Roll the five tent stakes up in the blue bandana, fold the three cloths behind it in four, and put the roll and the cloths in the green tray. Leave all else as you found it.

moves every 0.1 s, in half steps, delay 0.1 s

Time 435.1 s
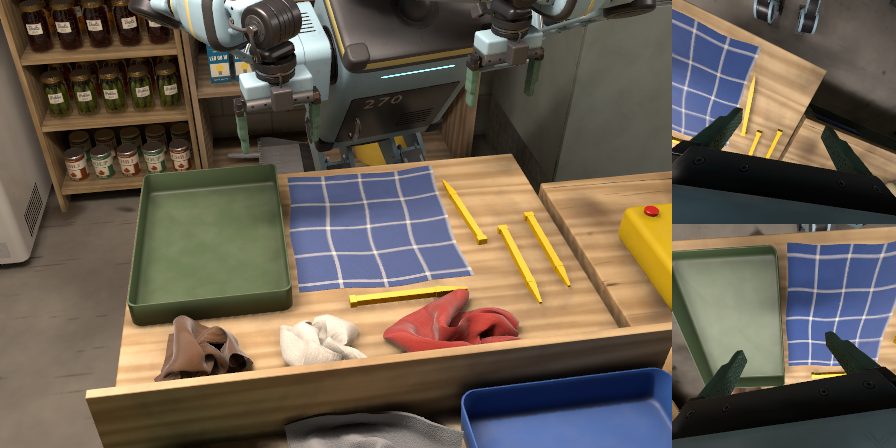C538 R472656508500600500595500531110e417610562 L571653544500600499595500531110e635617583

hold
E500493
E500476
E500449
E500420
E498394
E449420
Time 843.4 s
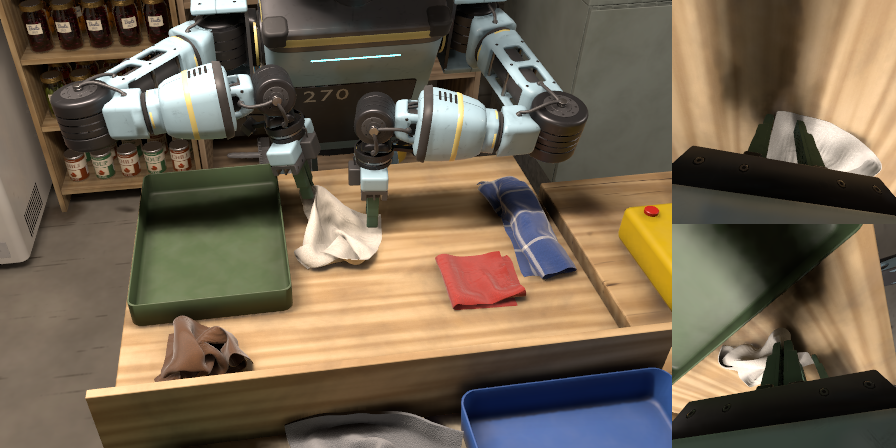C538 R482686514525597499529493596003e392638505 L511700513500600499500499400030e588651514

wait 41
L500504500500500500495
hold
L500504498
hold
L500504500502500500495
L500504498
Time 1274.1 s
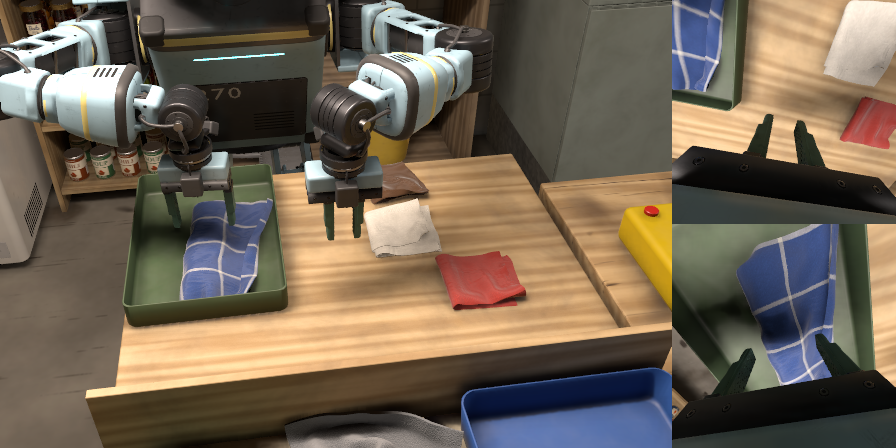C538 R437686493504600501600496501084e359621500 L498670466500600500599500513030e548624523

R500500500
R500502498
R499510494
R497518490500498500500
R496522485
R496522487500498500500
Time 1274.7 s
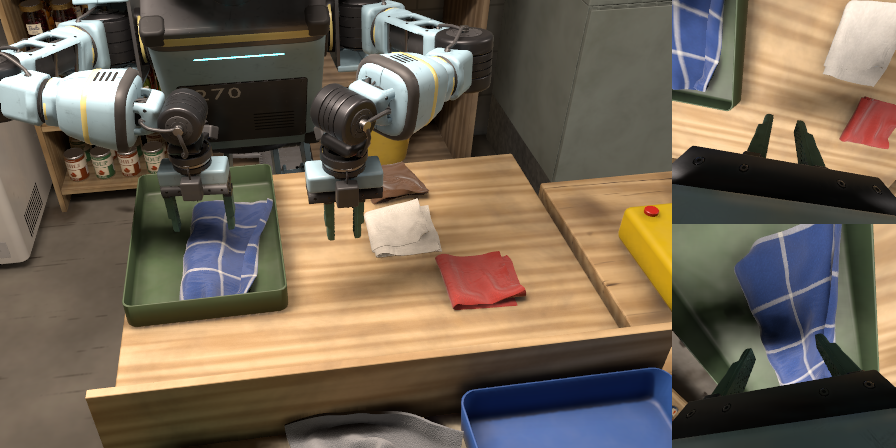C538 R437688491504600501600496502084e359623500 L498670466500600500599500513030e548624523

R497520492
R501518496
R500518498
R500518498
R500518500
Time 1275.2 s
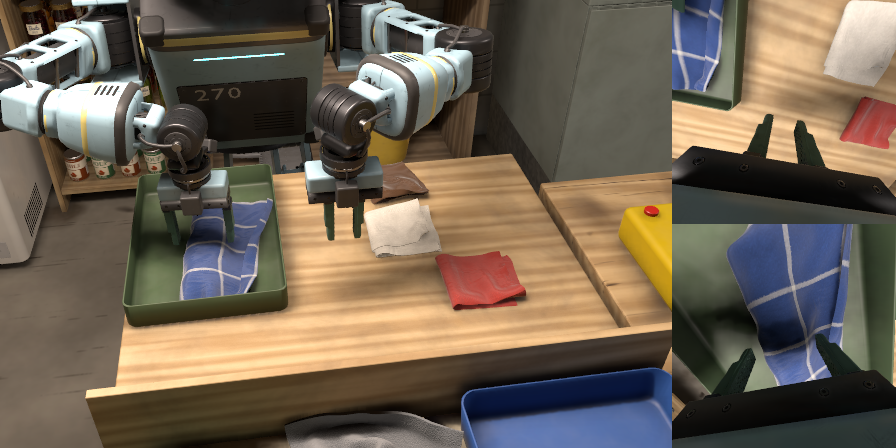C538 R436693490504600501600496502084e359625499 L498670465500600500599500513030e548624523

R500516500e504504499
R500516500e506500499
R500518498
R500518500
R500516500
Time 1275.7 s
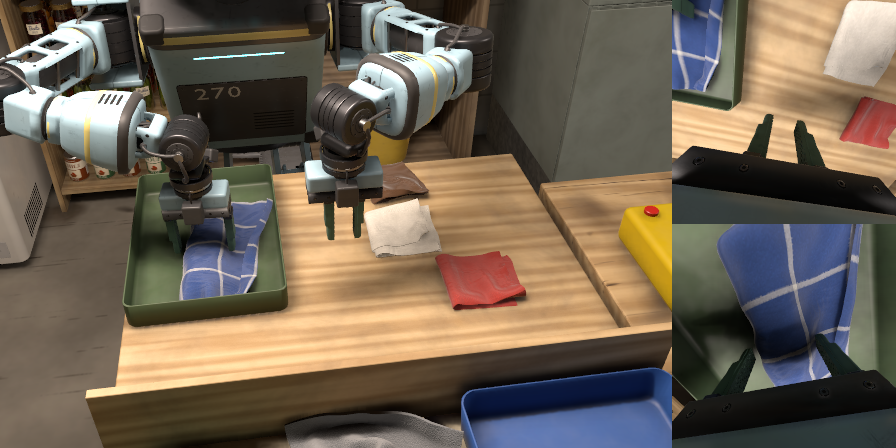C538 R436698489504600501600496502084e360627499 L498670465500600500599500513030e548624524

R500510500
hold
hold
hold
R500500500500500500497
hold
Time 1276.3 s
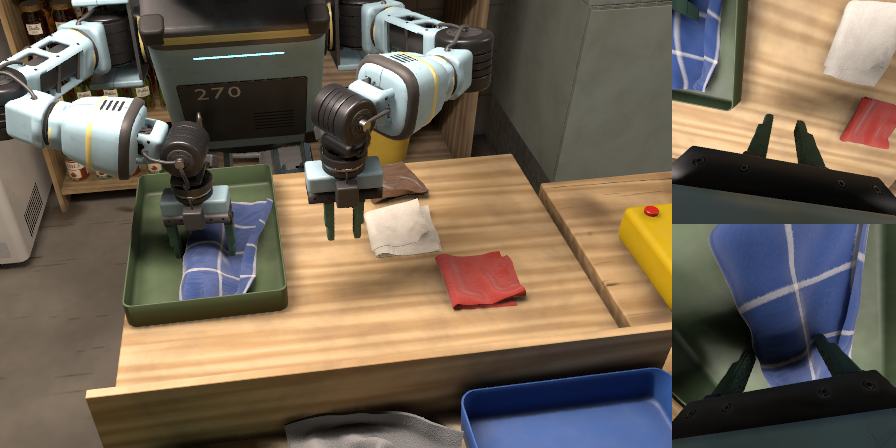C538 R436700489504600501600496502084e360628499 L498670465500600500599500513030e548624524

R500500500500500500496
hold
R500500500500500500497
hold
R500500500500500500497
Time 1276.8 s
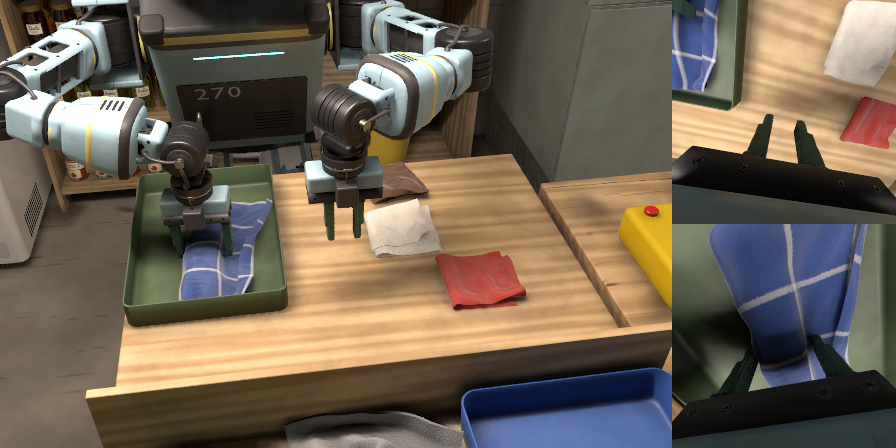C538 R436700489504600501600496502074e360628499 L498670465500600500599500513030e548624524

hold
R500500500500500500497
hold
R498500500500500500497
hold
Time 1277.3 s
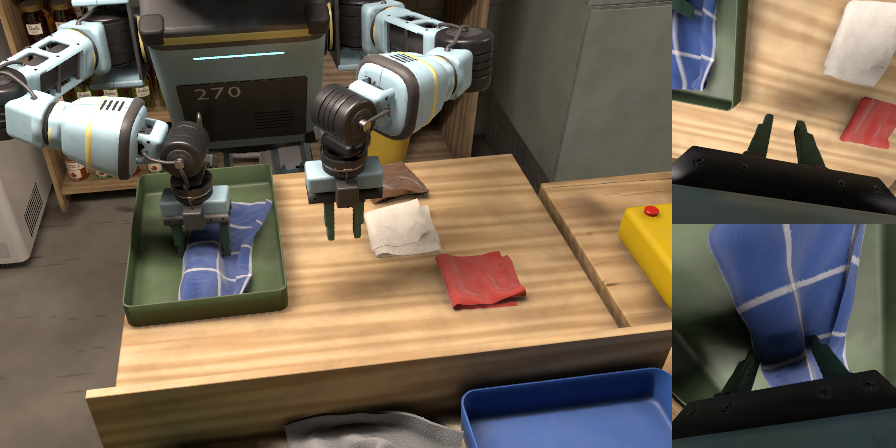C538 R436700489504600501600496502065e360628499 L498670465500600500599500513030e548624524

R500500500
hold
hold
hold
hold
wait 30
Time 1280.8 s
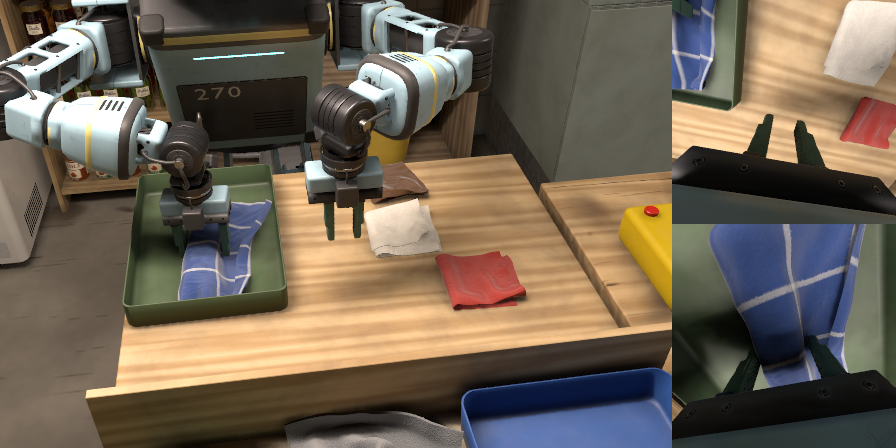C538 R436700489504600501600496502065e360628499 L498670465500600500599500513030e548624524

hold
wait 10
R500500500500500500497
hold
R500500500500500500497
hold
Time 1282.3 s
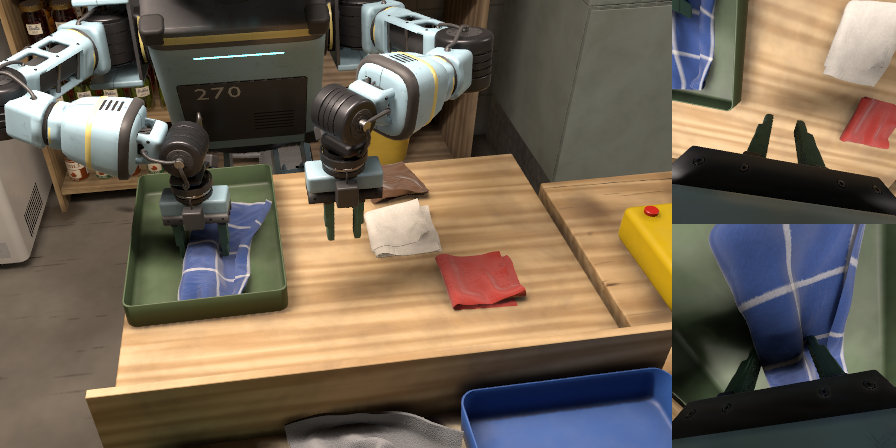C538 R436700489504600501600496502060e360628499 L498670465500600500599500513030e548624524

R500500500500500500497
hold
hold
hold
R500500500500500500497
hold
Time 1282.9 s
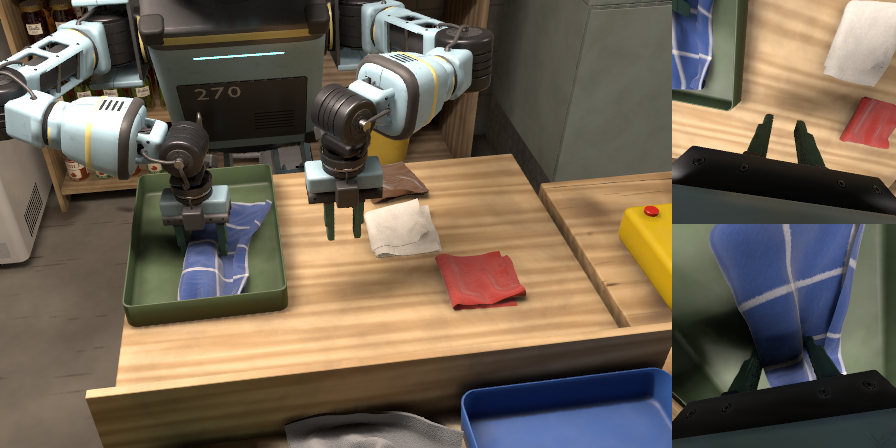C538 R436700489504600501600496502054e360628499 L498670465500600500599500513030e548624524

R498500500500500500497
hold
hold
hold
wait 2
R500500500500500500497
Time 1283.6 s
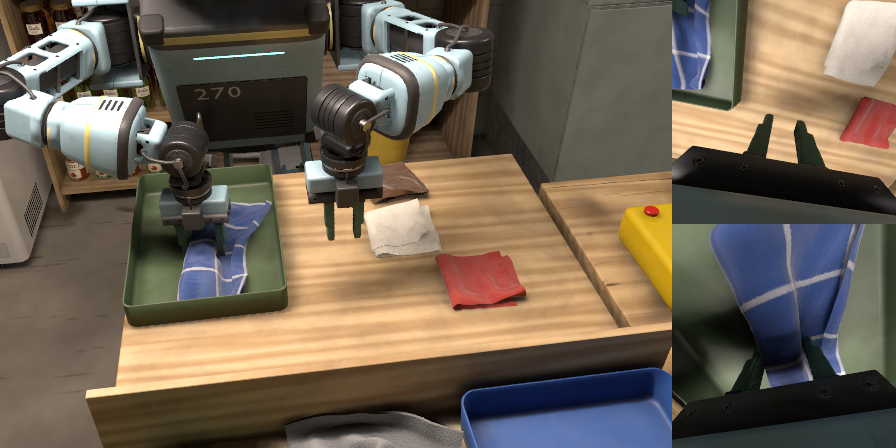C538 R436700489504600501600496502051e359628499 L498670465500600500599500513030e548624524

hold
R500500500500500500497
hold
R500500500500500500497
hold
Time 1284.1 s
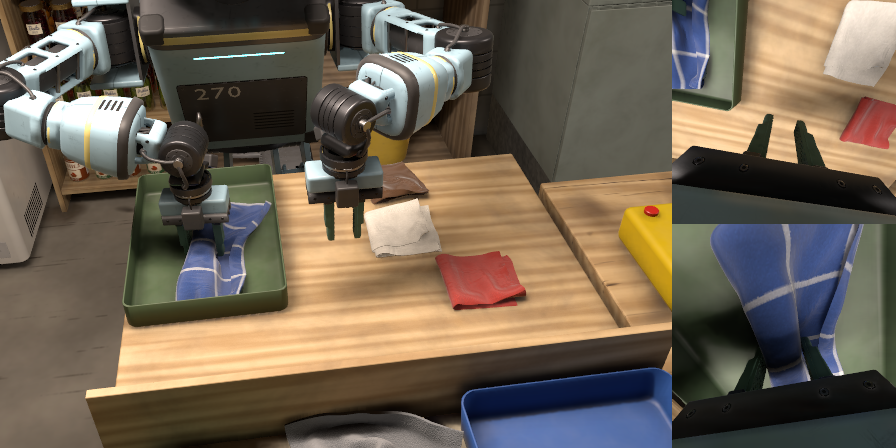C538 R436700489504600501600496502043e359628499 L498670465500600500599500513030e548624524

R500500500500500502497
hold
R500502500500500500497
hold
R500500500500500500497
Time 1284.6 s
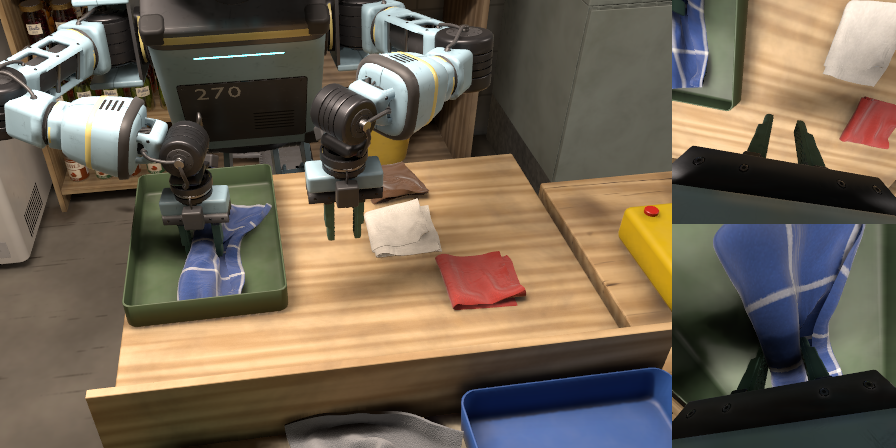C538 R436700489504600500600496502041e359628499 L498670466500600500599500513030e548624524

hold
hold
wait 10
R498494500
R496488501
R494484501
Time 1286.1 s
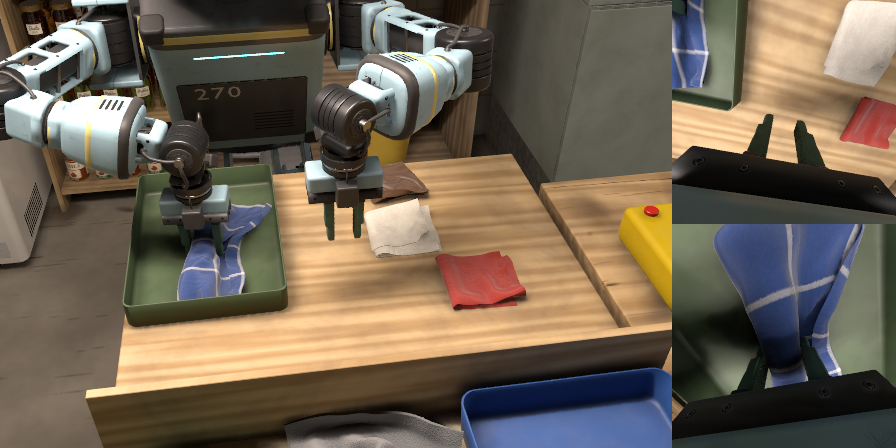C538 R436699489504600500600496502041e359627499 L498670465500600500599500513030e548624524

R490482501
R484478500500498500500
R480476501500496500500
R475474503500494500500
R474472500
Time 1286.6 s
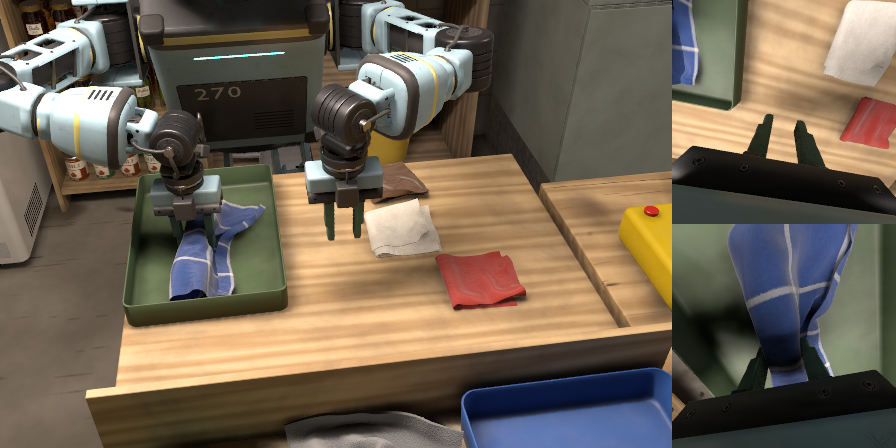C538 R432694490504600500600496504042e354625501 L498670465500600500599500513030e548624524

R474472500500496500497
R473478502500496500497
R474482500500496500500
R478486501500496500497
R488492500
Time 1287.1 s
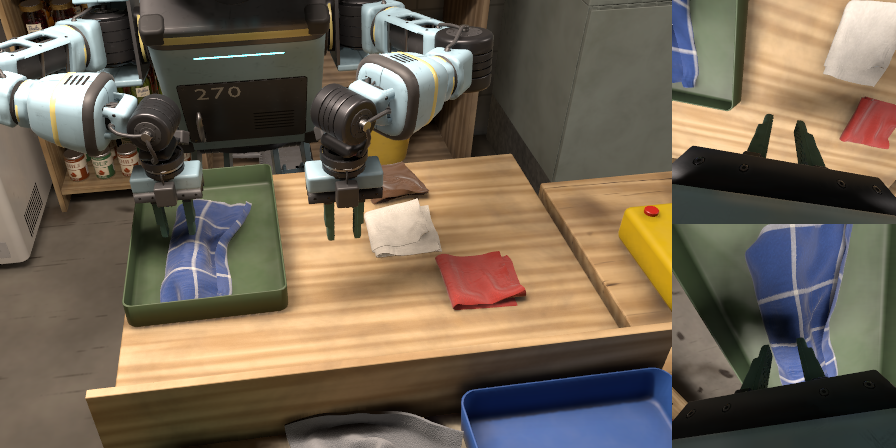C538 R425687490504600500600496508032e347623505 L498670465500600500599500513030e548624524

R498498500502500500497
hold
R500500500500500502497
hold
R500500500500500500500
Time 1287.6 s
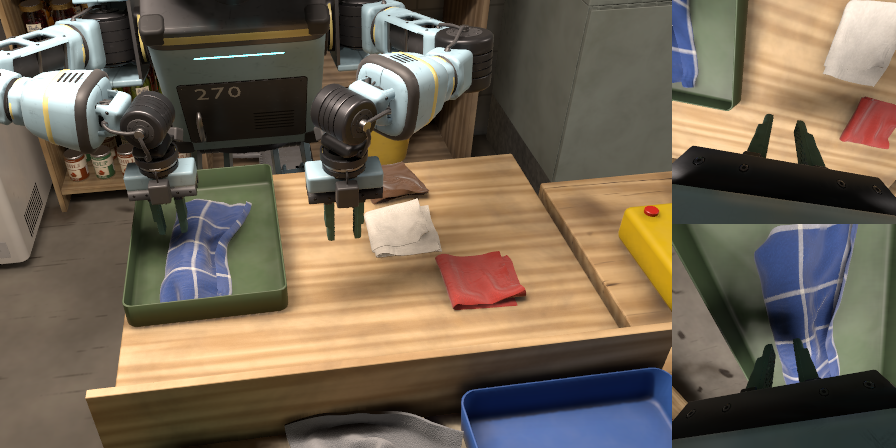C538 R424687490504600501600496509027e347623505 L498670465500600500599500513030e548624524

R502500498500500500514
R506502499500502500500
R510502499500504500521
R510502497
R510502497500502500517
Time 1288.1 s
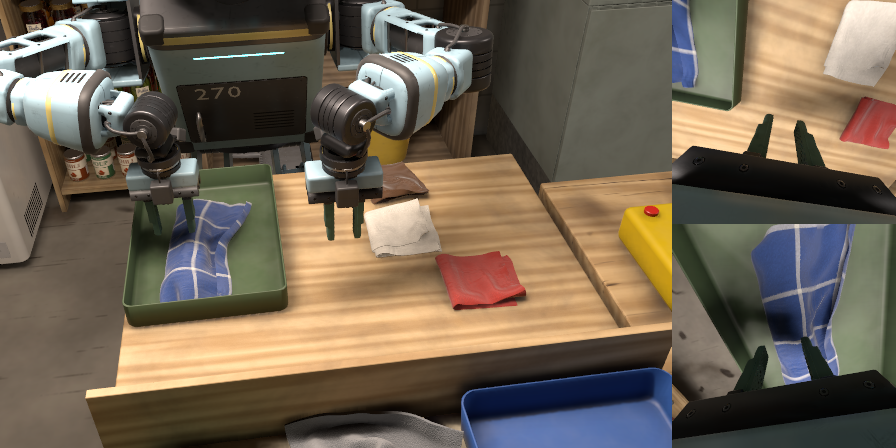C538 R425687490504600500600496507056e349623504 L498670465500600500599500513030e548624524

R508502497500504500500
R508504497500504500517
R508506497
R508510497500502500500
R506518499
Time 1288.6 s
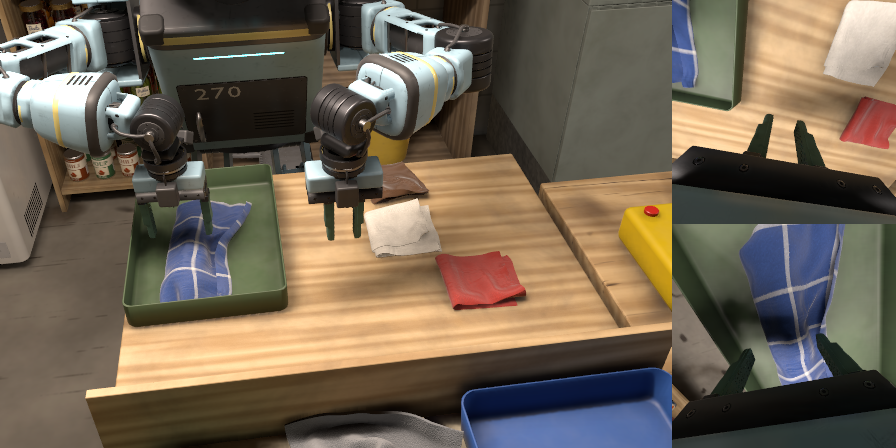C538 R428688489504600500600496505086e351623503 L498670465500600500599500513030e548624524

R502524498
R500526498
R500526500
R502528500
R502528498
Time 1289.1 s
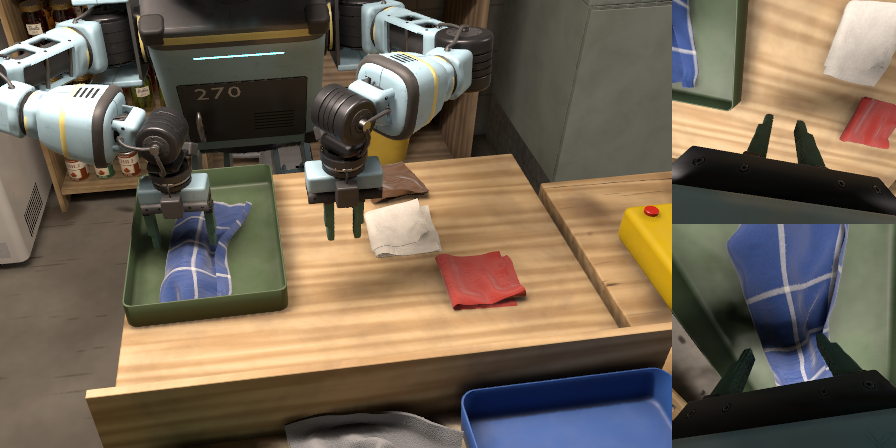C538 R428694489503600501600497504086e352626502 L498670465500600500599500513030e548624524

R502528498
R500522498
hold
hold
hold
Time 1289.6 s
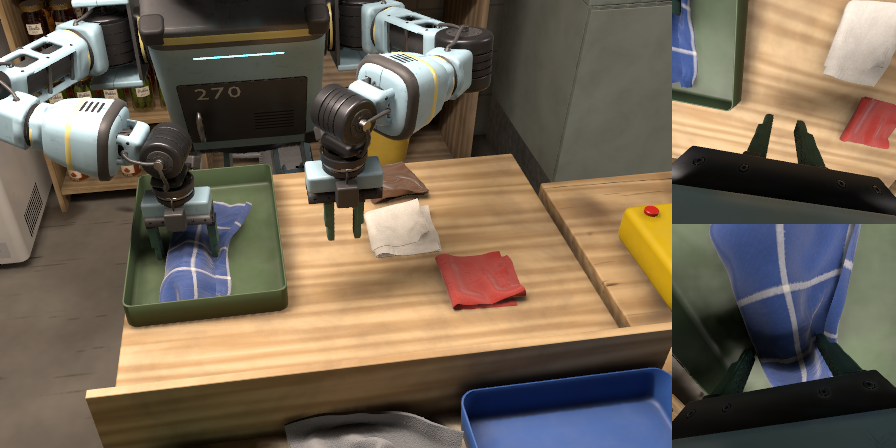C538 R429700488504600500600496504086e352630501 L498670465500600500599500513030e548624524

hold
R500500500500500498493
hold
R500500500500500500500
hold
R500500500500500500493
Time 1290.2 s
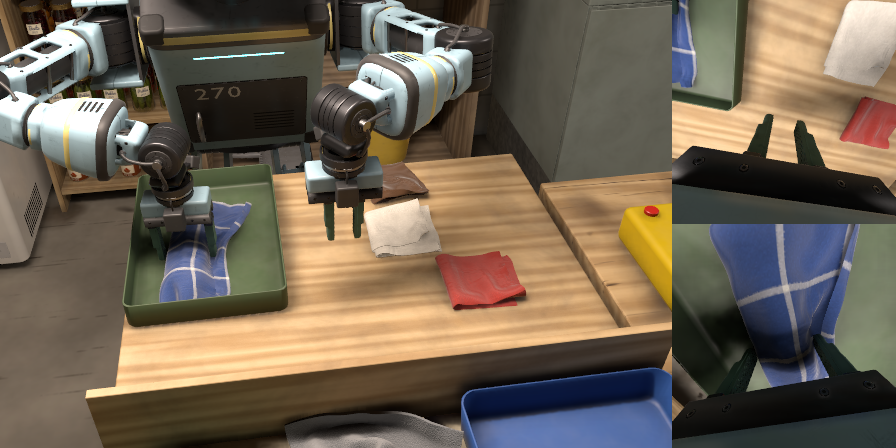C538 R429700488504600501600496504079e352630501 L498670465500600500599500513030e548624524

hold
R500500500500500500495
hold
hold
hold
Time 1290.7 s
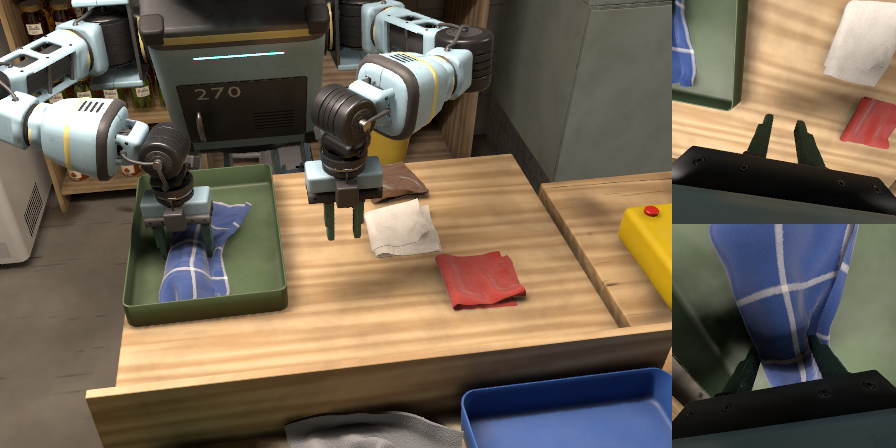C538 R429700488504600501600496504067e352630501 L498670465500600500599500513030e548624524

R500500500500500500493
hold
R500500500500500500497
hold
hold
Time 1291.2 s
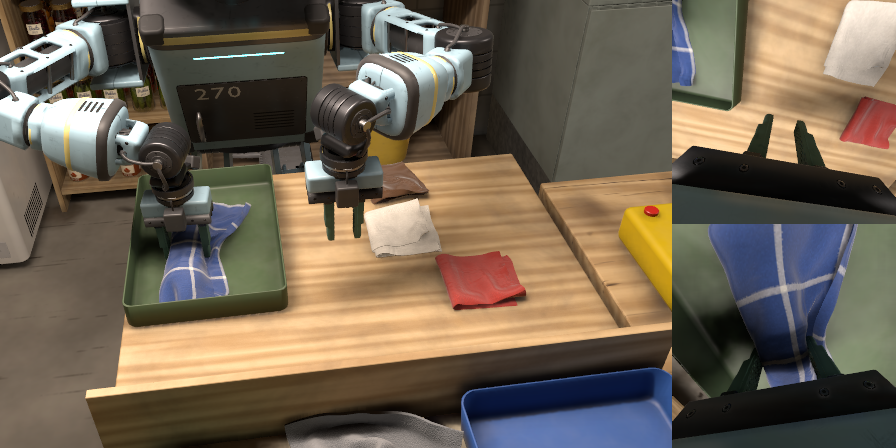C538 R429700488504600501600496504057e352630501 L498670465500600500599500513030e548624524

hold
R498500500500500500493
hold
R500500500500500500497
hold
